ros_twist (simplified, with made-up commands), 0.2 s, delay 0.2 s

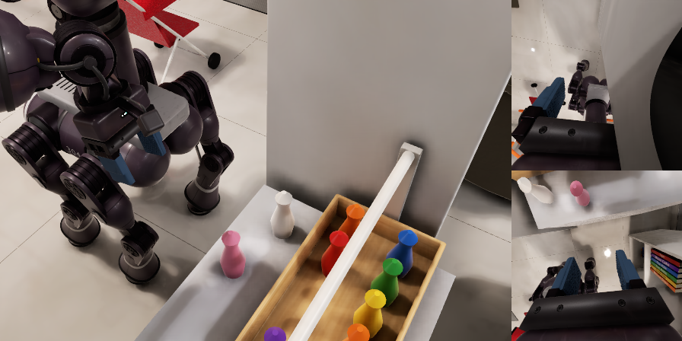R 510 -341 217, 29 -1 -96, 0 -100 1, 58. L 523 86 297, 0 0 -100, 0 -100 0, 94. Camera 927 -657 731, -37 56 -74, 84 54 -1

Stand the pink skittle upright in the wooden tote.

right_twist: {linear: {x: 0.142, y: 0.033, z: -0.127}, angular: {x: 0.01, y: -0.53, z: 0.00}}
right_gripper: {position: 0.058}
left_twist: {linear: {x: 0.000, y: 0.000, z: 0.000}, angular: {x: 0.00, y: 0.00, z: 0.00}}
left_gripper: {position: 0.094}
